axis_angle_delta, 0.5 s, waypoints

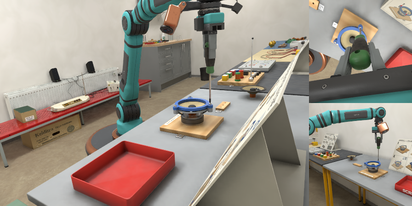R 851 -77 263, 0 0 -100, 91 -42 0, 32. Camera 1368 -647 346, -80 53 -30, 57 82 -8

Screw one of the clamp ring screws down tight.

position: 0.1 0.0 0.2; rotation: 0.00 0.00 1.00 67.1; gripper: 2.2
